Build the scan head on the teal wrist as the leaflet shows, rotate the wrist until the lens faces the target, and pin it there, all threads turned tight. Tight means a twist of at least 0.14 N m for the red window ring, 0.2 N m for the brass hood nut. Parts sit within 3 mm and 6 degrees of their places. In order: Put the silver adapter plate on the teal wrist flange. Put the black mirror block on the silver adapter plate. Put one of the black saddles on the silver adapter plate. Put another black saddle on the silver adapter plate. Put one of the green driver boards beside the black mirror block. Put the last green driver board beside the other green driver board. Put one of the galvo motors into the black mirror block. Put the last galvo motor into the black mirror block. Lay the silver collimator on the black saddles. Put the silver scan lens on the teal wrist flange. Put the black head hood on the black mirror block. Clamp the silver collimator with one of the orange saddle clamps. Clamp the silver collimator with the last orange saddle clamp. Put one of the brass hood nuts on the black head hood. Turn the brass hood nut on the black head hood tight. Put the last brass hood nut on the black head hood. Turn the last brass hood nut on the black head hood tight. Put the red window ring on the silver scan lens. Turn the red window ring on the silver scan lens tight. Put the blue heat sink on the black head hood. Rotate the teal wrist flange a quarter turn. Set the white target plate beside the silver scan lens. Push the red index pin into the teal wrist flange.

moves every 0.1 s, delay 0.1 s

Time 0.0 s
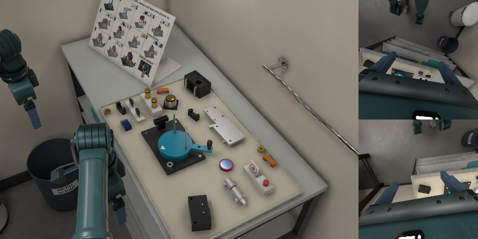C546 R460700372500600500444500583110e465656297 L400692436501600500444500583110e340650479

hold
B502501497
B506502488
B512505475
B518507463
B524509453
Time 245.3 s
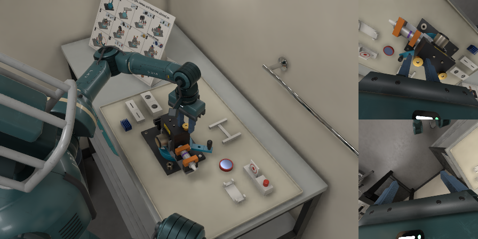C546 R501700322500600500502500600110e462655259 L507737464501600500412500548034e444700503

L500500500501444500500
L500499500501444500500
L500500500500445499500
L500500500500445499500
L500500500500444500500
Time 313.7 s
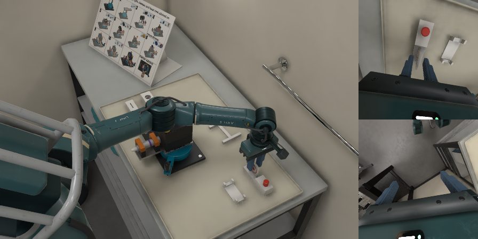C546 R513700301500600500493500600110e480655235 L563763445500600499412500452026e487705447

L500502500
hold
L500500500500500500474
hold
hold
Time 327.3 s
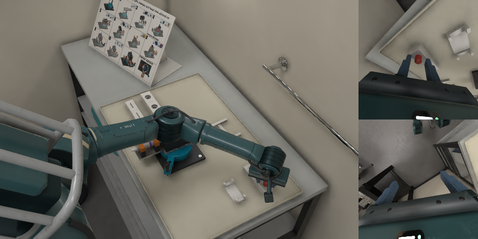C546 R513700301500600500493500600110e479656235 L571765431513594532407500536036e493706438

hold
L500500500500500500464
hold
hold
hold
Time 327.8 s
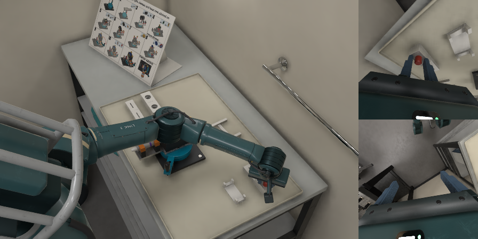C546 R513700301500600500493500600110e479656235 L571765431513594532407500536018e493706438

hold
hold
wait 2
L500496500
L500490500
L500481500
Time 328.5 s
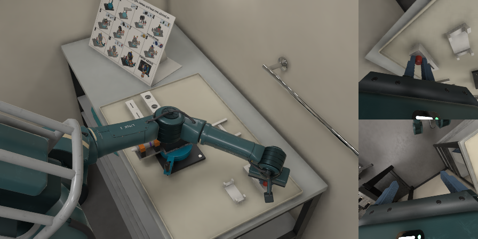C546 R513700301500600500493500600110e479656235 L571763431513594532407500536017e493705439

L497475501
L483476504500498500500
L467481508500497500500
L451487514500496500500
L440493516500494501500
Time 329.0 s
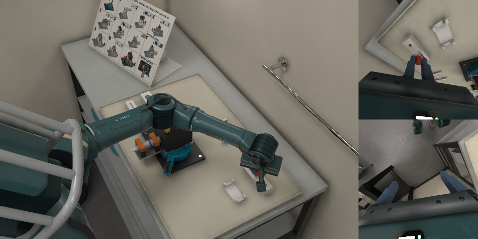C546 R513700301499600500493500600110e479656235 L558752435513594533406501533017e484701452

L434498517500493501500
L434499517500492501500
L433500517499492501500
L433500517499492501500
L434500517500493501500
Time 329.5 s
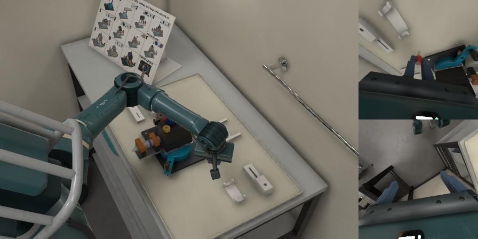C546 R513700301499600500493500600110e479656235 L522751444508594533402502520017e457699471

L437501516500493501500
L445503514500494501500
L457504511500496501500
L471505507
L483505504
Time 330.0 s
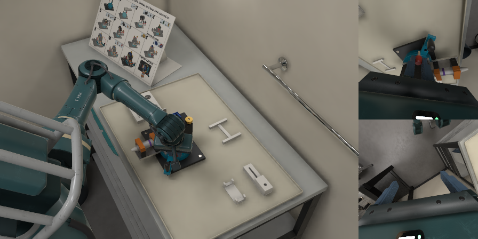C546 R513700301499600500493500600110e479656235 L496753451505594534401501512017e434695478

L493504502500499500500
hold
L500500500
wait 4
L500501500
L499503500499500500500
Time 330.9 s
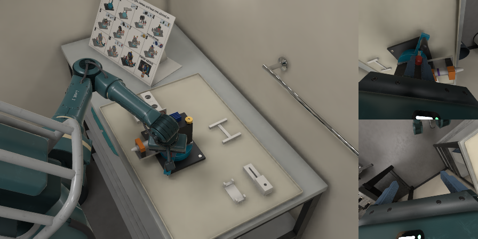C546 R513700301500600500493500600110e479656235 L494754451505594534401501511017e432694478

L499505501
L499505501
L499505500
L500505500
L500505500
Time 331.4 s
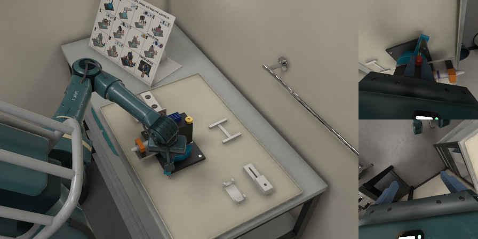C546 R513700301500600500493500600110e479656235 L493756451505594534401501511017e431694478

L500505500
L499506499
L500505499
L499505500
L499505500
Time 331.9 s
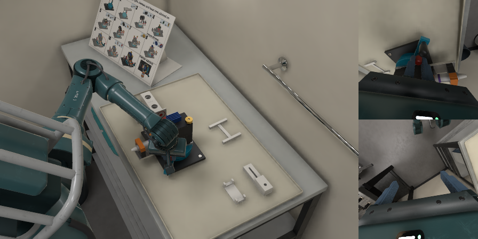C546 R513700301500600500493500600110e479656235 L494759451505594534401501511017e432695478

L499505500
L499505499
L499505499
L499506500
L499506500
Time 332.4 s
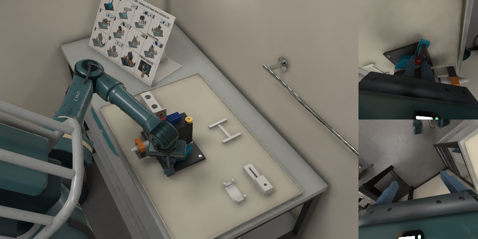C546 R513700301500600500493500600110e479656235 L494762451505594534401502511017e432695478

L499505500
L499505500
L500500500
hold
hold
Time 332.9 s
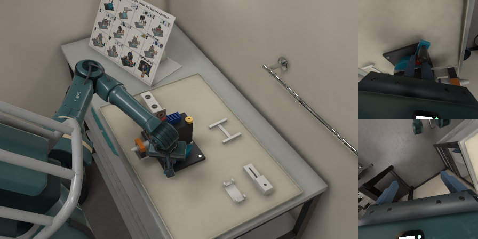C546 R513701302499600500493500600110e479656235 L494762451505594534401501511017e433696478

hold
hold
hold
L499500500500500500512
hold
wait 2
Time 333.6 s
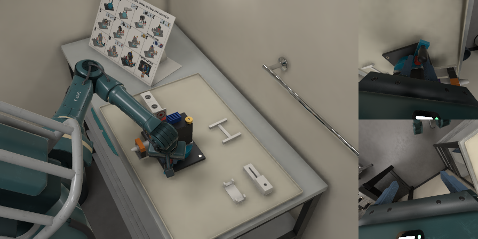C546 R513700301500600500493500600110e479656235 L493762451505594534401501511029e432695478

L500499499
L500496498
L500491497
L500485495
L501477492
L505467487
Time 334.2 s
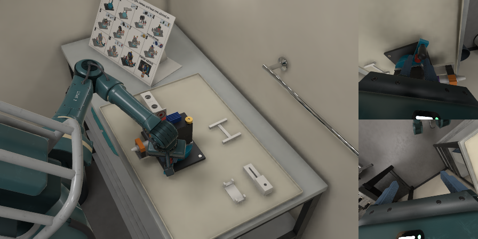C546 R513700301500600500493500600110e479656235 L493757450505594534401501511029e433695478

L509460481
L513457474
L514460471500500501531
L512468475
L509476482
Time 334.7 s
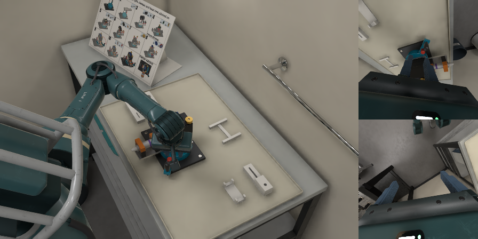C546 R513700301500600500493500600110e480656235 L499736437505594533401501511037e449695475

L506485488e517493495
L503492493e509491498
hold
hold
hold
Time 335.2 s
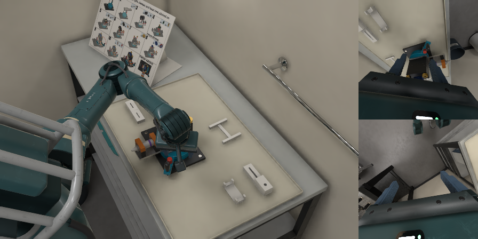C546 R513700301500600500493500600110e479656235 L501730433504594534401501511060e454693473

hold
hold
hold
hold
hold
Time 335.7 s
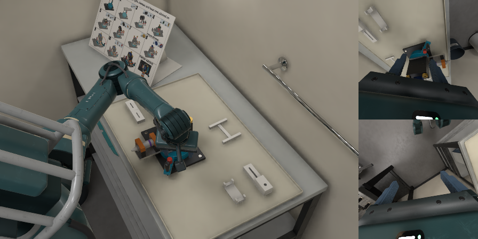C546 R513700301500600500493500600110e479656235 L501730433504594533401501511060e454693473

hold
hold
hold
hold
hold
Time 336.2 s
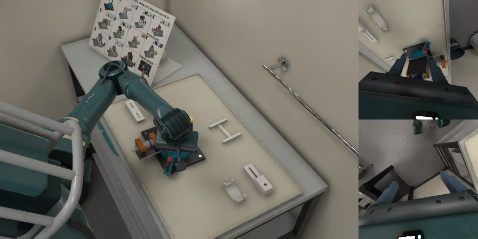C546 R513700301500600500493500600110e479656235 L501730433504594533401501511060e454693473

done
